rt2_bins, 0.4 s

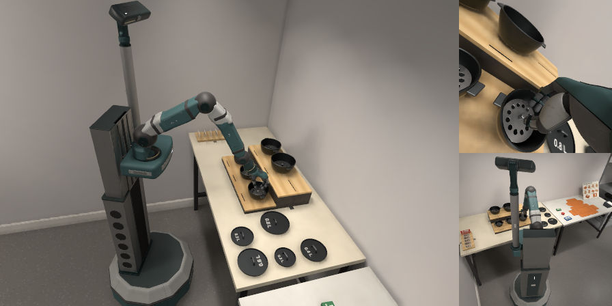R 648 100 100, 0 -1 -100, 99 16 0, 19, tips 15 29 124, 24 64 125, 6 64 125. Base. Camera 538 -1120 1151, -5 82 -57, 99 11 7

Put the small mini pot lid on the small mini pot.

0 128 128 142 128 128 128 204 128 128 128 128 128 128 128 128 128 128 128 128
